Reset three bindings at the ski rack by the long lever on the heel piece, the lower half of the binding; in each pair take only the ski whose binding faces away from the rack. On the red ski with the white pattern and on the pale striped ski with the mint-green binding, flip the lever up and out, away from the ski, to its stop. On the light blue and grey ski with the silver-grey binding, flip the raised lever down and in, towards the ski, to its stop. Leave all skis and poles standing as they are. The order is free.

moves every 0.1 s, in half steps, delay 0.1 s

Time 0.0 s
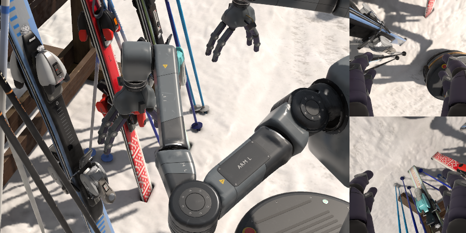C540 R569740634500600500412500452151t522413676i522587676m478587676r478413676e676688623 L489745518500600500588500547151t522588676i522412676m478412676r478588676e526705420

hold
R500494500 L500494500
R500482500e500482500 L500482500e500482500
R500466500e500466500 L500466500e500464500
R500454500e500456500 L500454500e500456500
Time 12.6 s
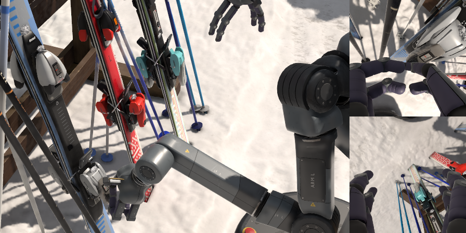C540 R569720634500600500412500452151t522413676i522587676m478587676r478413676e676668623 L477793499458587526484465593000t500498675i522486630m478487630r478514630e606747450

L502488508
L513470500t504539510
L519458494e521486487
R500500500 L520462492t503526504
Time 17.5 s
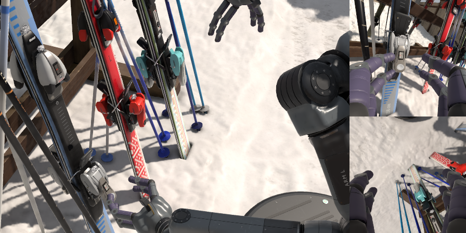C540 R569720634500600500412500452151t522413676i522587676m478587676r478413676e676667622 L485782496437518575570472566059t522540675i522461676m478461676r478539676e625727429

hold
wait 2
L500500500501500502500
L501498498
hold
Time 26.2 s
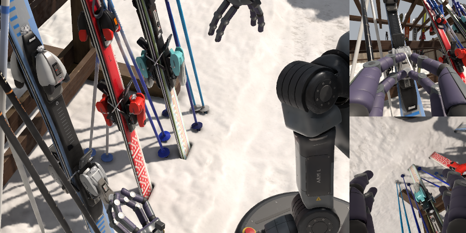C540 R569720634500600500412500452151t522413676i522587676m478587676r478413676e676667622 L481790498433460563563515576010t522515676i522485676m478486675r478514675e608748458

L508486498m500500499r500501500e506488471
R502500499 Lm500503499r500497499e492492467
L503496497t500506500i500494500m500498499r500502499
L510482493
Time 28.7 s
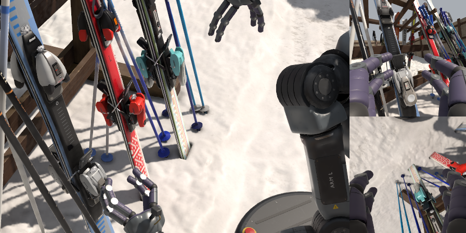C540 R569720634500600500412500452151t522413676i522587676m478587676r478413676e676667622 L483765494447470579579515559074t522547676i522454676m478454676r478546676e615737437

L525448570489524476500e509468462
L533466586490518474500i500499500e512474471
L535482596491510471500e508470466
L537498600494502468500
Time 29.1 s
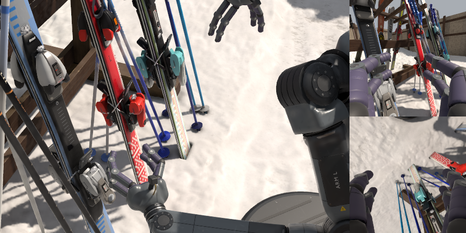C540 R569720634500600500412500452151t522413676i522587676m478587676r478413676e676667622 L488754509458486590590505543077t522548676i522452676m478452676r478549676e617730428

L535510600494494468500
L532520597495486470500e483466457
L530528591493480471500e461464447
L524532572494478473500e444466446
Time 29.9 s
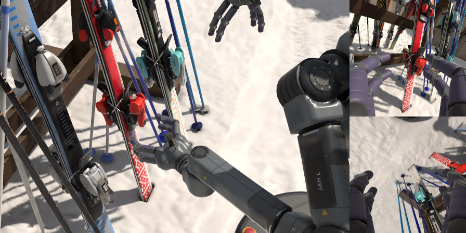C540 R569720634500600500412500452151t522413676i522587676m478587676r478413676e676667622 L499762544440512579575473561078t522549676i522451676m478452676r478549676e601718411

L508540525488468481500e432518510
L503538516488468483500e464534528
L500538508487468483500e488544537
L499538502487468485500e508550546
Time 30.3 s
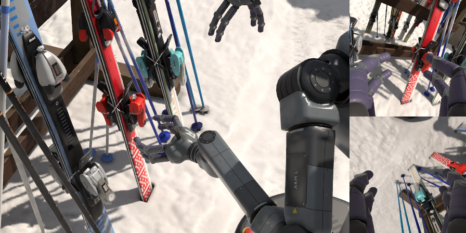C540 R569720634500600500412500452151t522413676i522587676m478587676r478413676e676667622 L501771549426527561554469579078t522549676i522451676m478452676r478549676e587721412

L496534499488466487500
L491532492488466489500
L487532485489464491500
L483530480490464495500
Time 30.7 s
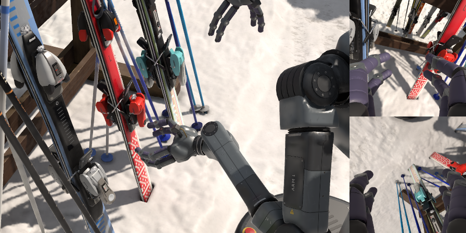C540 R569720634500600500412500452151t522413676i522587676m478587676r478413676e676667622 L500779548416539538529473592078t522549676i522451676m478452676r478549676e591733423

L480528477491464497500
L477524472491464499500
L476522470492462500500
L476520468490462503500
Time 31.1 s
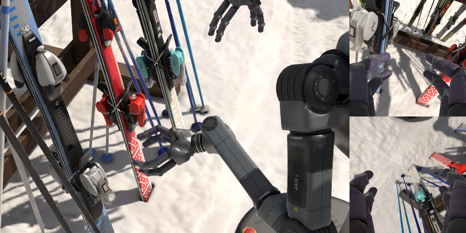C540 R569720634500600500412500452151t522413676i522587676m478587676r478413676e676667622 L495786542411544512503479598078t522549676i522451676m478452676r478549676e598741437

L477516467491462505500
L477514467493462504500
L479512467494464506500
L481508466494464508500e494518556
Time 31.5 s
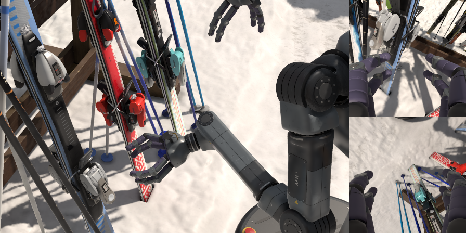C540 R569720634500600500412500452151t522413676i522587676m478587676r478413676e676667622 L490789534410541483475485596078t522549676i522451676m478452676r478549676e601748451

L484506467495462510500
L489502470495464510500
L494500475493466512500
L496500480495470512500
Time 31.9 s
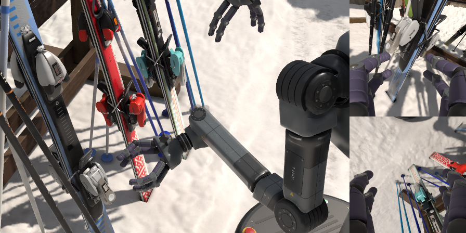C540 R569720634500600500412500452151t522413676i522587676m478587676r478413676e676667622 L486791526416534458451486586078t522549676i522451676m478452676r478549676e600751464

L498498486496476507500
L500498492497486505500
L501498498499494502500
hold
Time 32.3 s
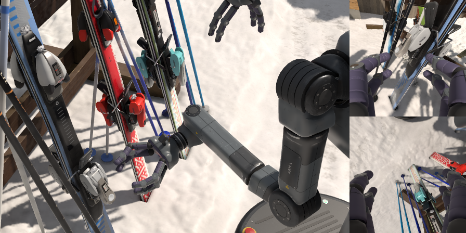C540 R569720634500600500412500452151t522413676i522587676m478587676r478413676e676667622 L486790522423527443438485577078t522549676i522451676m478452676r478549676e599753472

hold
hold
L489504491501500498500t500495500i500505500m500505500r500495500
L475508480501498496500
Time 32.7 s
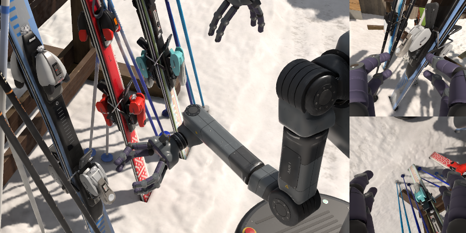C540 R569720634500600500412500452151t522413676i522587676m478587676r478413676e676667622 L486790522423527442437485576078t522549676i522451676m478452676r478549676e599753473

L470510476500498494500t500495500i500505500m500505500r500495500e481502493
L468510476500498494500t500497500i500505499m500505499r500495499
L473510479t500490499i500514498m500514498r500486498
L480508483t500497499i500505499m500505499r500495499
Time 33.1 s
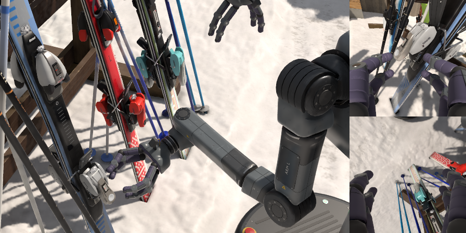C540 R569720634500600500412500452151t522413676i522587676m478587676r478413676e676667622 L479792517425530441435488575065t522543676i522458676m478458676r478542676e595753472

L486506488t500501501i500498501m500497501r500503501
L488504489t500505501i500493501r500507501
L489504491
L489504491
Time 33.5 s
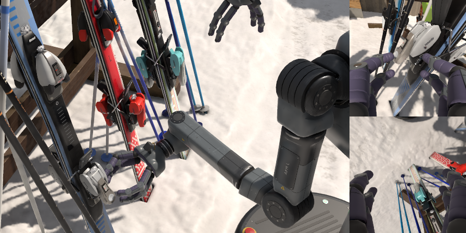C540 R569720634500600500412500452151t522413676i522587676m478587676r478413676e676667622 L476794514425530441435488575063t522542676i522459676m478459676r478541676e594753471

L489504491
L489504491
L494504494
hold
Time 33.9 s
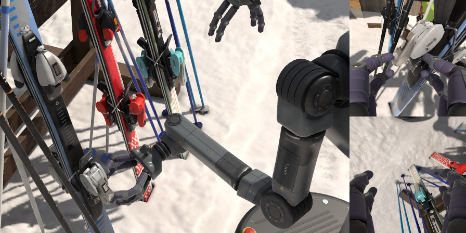C540 R569720634500600500412500452151t522413676i522587676m478587676r478413676e676667622 L474795512425530441435488575065t522542676i522458676m478458676r478542676e593753471

L500500500
hold
Lt500497500i500503500m500503500r500497500
L496498501501498504500t500495499i500507499m500507499r500493499
L491496505504498507500t500497500i500503500m500503500r500497500
L491498505504498507500t500495499i500506499m500506499r500494499
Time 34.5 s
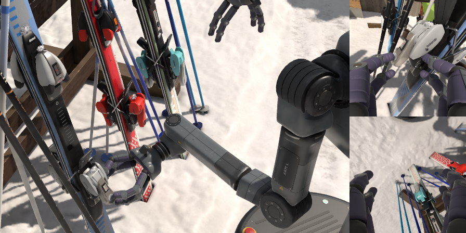C540 R569720634500600500412500452151t522413676i522587676m478587676r478413676e676667622 L473795513425529441435486575058t522539676i522462675m478462676r478538676e593753471

L492500502504498505500t500488498i500516497m500517497r500484497
L496502501504498505500m500517496
L497504503506498506500t500495499i500510498m500505499r500495499
L497508503507498510500
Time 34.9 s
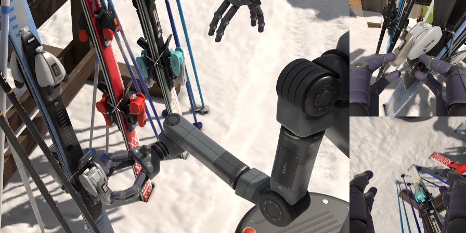C540 R569720634500600500412500452151t522413676i522587676m478587676r478413676e676667622 L472794513425527440435481574051t522533675i522462676m478477673r478525673e592753472

L497512503507498510500t501499500i500507499m500493502r500506502
L497512503508498506500t501500500i500506499m500494501r500506501
Lt501501500i500505499m500494501r500506501
R498500501 L496508501t500501500i500505500m500495501r500505501
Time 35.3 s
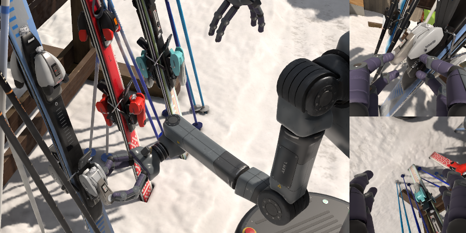C540 R569720634500600500412500452151t522413676i522587676m478587676r478413676e676667622 L472795513424525439435476572056t522535675i522460676m478470674r478531675e591753474

Lt500501500i500505500m500496501r500504501
Li500505500m500497500
L498504501502502499500t500502500i500504500m500497500r500503500
L500502500500500500500t500504500i500502500m500495500r500505500
Lt500505501i500500501m500494501r500506501
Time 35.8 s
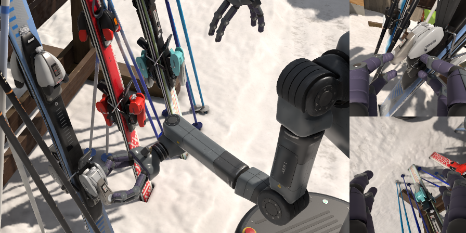C540 R569720634500600500412500452151t522413676i522587676m478587676r478413676e676667622 L472795513425525439434476572058t522536675i522459676m478465675r478535675e591753474

L502502501
L512498511r500502500
R500500500 L522496523i500501500e505500503
L528492529499500504500
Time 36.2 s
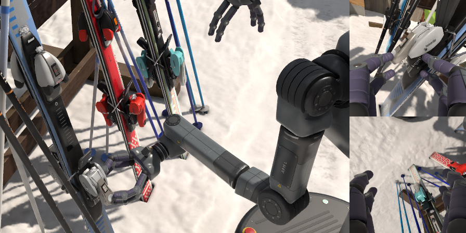C540 R569720634500600500412500452151t522413676i522587676m478587676r478413676e676667622 L473795514425525439434476571063t522541676i522458676m478459676r478541676e592753474

L527490527497500511500t500499500i500502499m500501500r500499500
L516494518496498522500t500496499i500506499m500506499r500494499
L504498507495498531500t500497500i500503500m500503500r500497500
L499500502493498533500t500495499i500507499m500508499r500493499
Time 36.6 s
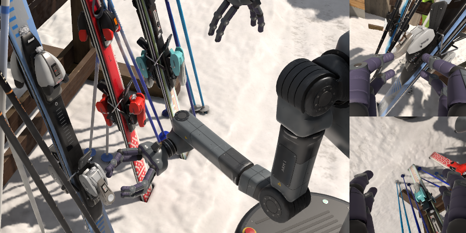C540 R569720634500600500412500452151t522413676i522587676m478587676r478413676e676667622 L478793519423518439436471571059t522540676i522461676m478460676r478539676e592753476

L499500498492496534500t500498500i500501500m500501500r500499500
L498500501493496533500t500497499i500505499m500505499r500495499
L498500501493498533500t500501501i500499501m500500501r500501501
L498498501493498533500t500498500i500504500m500505500r500496500
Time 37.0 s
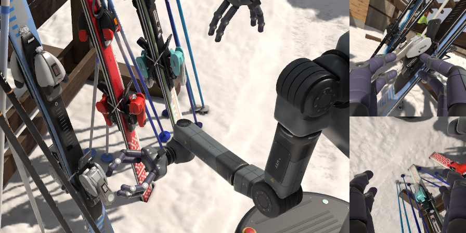C540 R569720634500600500412500452151t522413676i522587676m478587676r478413676e676667622 L478792519423495437444459572051t522536675i522465675m478465675r478535675e587754480

L498498499493498533500t500498501i500500501m500500501r500500501
L496500501493498533500t500496499i500506499m500506499r500494499
L496500501493496531500t500498500i500501500m500499500r500500501e470492553
L498498499493496531500t500498499i500505499m500504499r500496499e475490562
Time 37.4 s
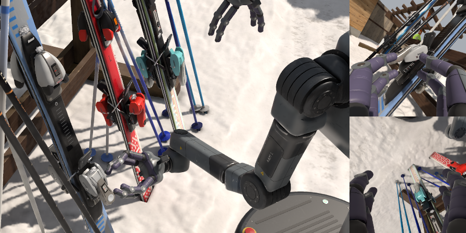C540 R569720634500600500412500452151t522413676i522587676m478587676r478413676e676667622 L478791520428472436455449573046t522533676i522468676m478468676r478532676e580753487

L498500501494498529500t500501500i500499500m500499500r500501500e471486561
L498500501496498522500t500500501r500501500
L498500501496498516500t500500501i500498501m500498501e476488537
L499500498499500509500
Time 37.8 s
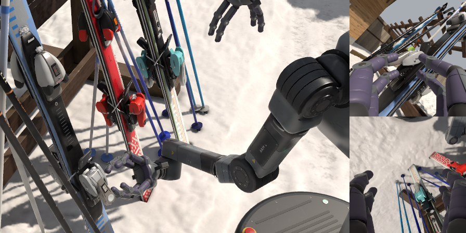C540 R569720634500600500412500452151t522413676i522587676m478587676r478413676e676667622 L477791520437455437465444575044t522533675i522469675m478470675r478531675e573750499

L500498500
L500498500
hold
L499500498
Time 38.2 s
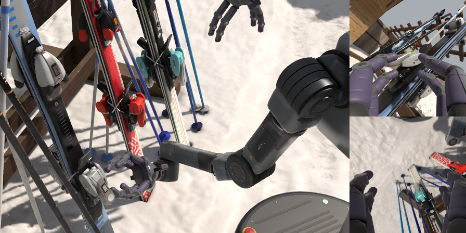C540 R569720634500600500412500452151t522413676i522587676m478587676r478413676e676668622 L477790520439452437467443575044t522532676i522468676m478468676r478532676e572750501

L492500488
L486502475500502500500
L485502471
L489502476
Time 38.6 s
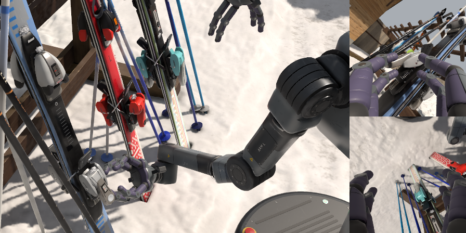C540 R569720634500600500412500452151t522413676i522587676m478587676r478413676e676668622 L475791516439452437468443576044t522532676i522468676m478468676r478532676e572750499

L488500483
L491502484
L492502486
L494500487
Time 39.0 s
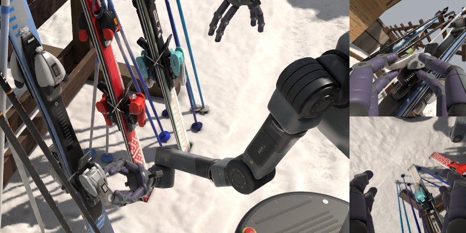C540 R569720634500600500412500452151t522413676i522587676m478587676r478413676e676668622 L473791512438452438468443576044t522532676i522468676m478468676r478532676e572751497

L495500491
hold
hold
hold
L498498499501502502500
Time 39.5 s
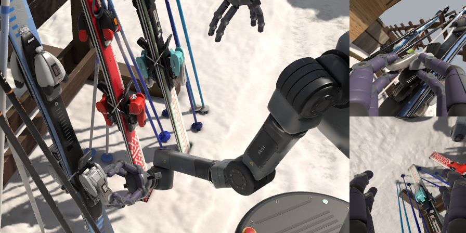C540 R569720634500600500412500452151t522413676i522587676m478587676r478413676e676668622 L472791511438452438468443576044t522532676i522468676m478468676r478532676e571751496

L498498499503502503500r500499501
L498498499506502505500
L496500499509502508500
L494502500511502509500r500499500
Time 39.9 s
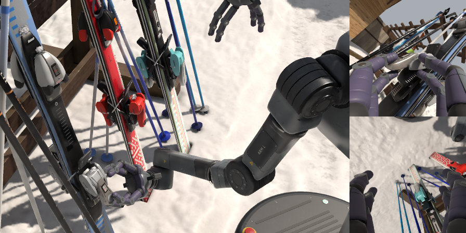C540 R569720634500600500412500452151t522413676i522587676m478587676r478413676e676668622 L472791511438452438471440575044t522532676i522468676m478468676r478532676e571751495

L494502500511502509500
L496502499506500506500
hold
hold
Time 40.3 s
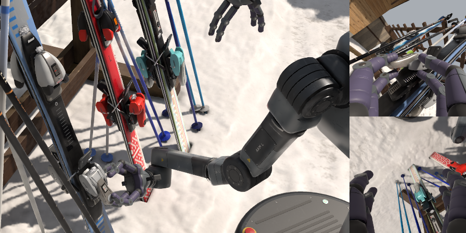C540 R569720634500600500412500452151t522413676i522587676m478587676r478413676e676668622 L472791511440452436476435572044t522532676i522468676m478468676r478532676e569750498

L496504499507502504500
L494506502511504509500
L492508502514504512500r500498500
L490508503514504512500i500499499
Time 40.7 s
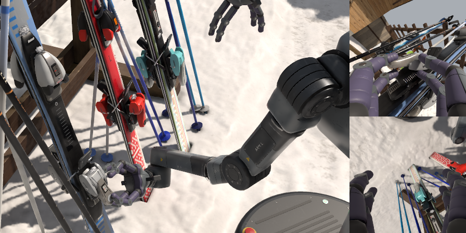C540 R569720634500600500412500452151t522413676i522587676m478587676r478413676e676668622 L471791511441452435478432570043t522532676i522469676m478468676r478533676e568750499

L490506503514504512500i500498499
hold
Li500497499r500497500
hold
L490508503
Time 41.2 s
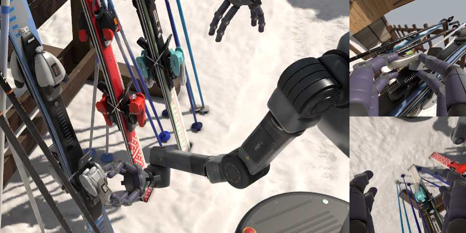C540 R569720634500600500412500452151t522413676i522587676m478587676r478413676e676668622 L471791511442452435478432570044t522532676i522469676m478468676r478533676e568749500

Li500497499
Lr500496501
hold
hold
hold
Li500497499
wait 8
Lr500497500
hold
hold
hold
hold
hold
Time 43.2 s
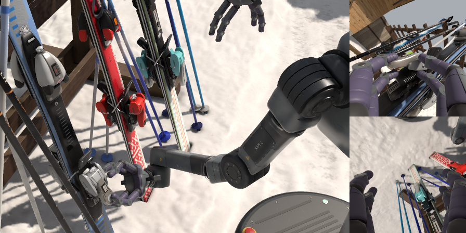C540 R569720634500600500412500452151t522413676i522587676m478587676r478413676e676668622 L471791511441452435478432570044t522532676i522468676m478468676r478532676e567749500

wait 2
L489512504517506514500
L487514504519506515500
L485516505522506516500
L483518505522506518500r500496501
hold
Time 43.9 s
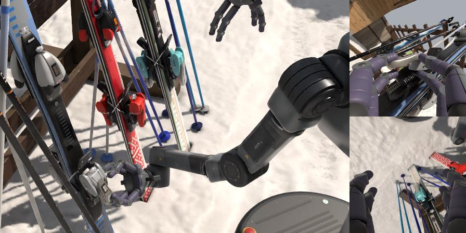C540 R570720634500600500412500452151t522413676i522587676m478587676r478413676e676667622 L471791511442452434479431569044t522532676i522469676m478468676r478533675e566749501

L481516506522508516500
Li500496499
Li500495499r500495501
hold
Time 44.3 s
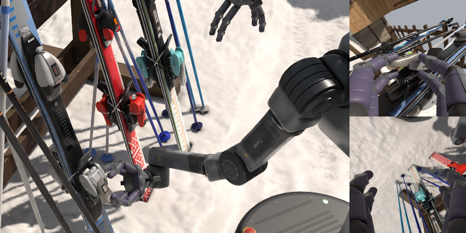C540 R570720634500600500412500452151t522413676i522587676m478587676r478413676e676668622 L471792511442451434479431570043t522532676i522469676m478468676r478533676e566748501

L481516508
hold
Li500494498
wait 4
Li500494498
hold
hold
hold
Lr500498501
hold
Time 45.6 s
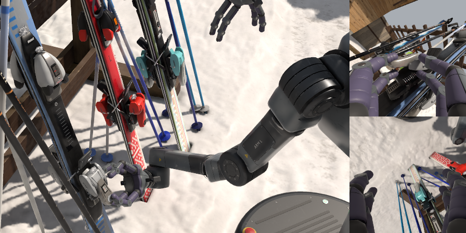C540 R570720634500600500412500452151t522413676i522587676m478587676r478413676e676668622 L471791511442451435480431570044t522532676i522469676m478468676r478531676e566749501

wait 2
L481518508524506516500
L481518508526506517500r500499501
L481518508527508519500
L481516508527508521500r500499501
L482516510i500493499
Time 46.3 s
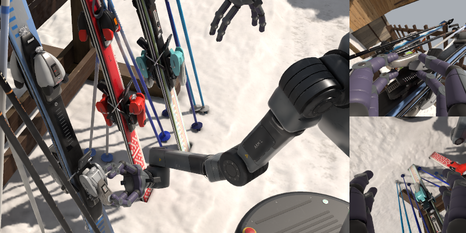C540 R570720634500600500412500452151t522413676i522587676m478587676r478413676e676668622 L471792511442451435482429568043t522532676i522470675m478468676r478531676e566749501

hold
Li500492499r500499501
hold
Lr500500501
Li500492499
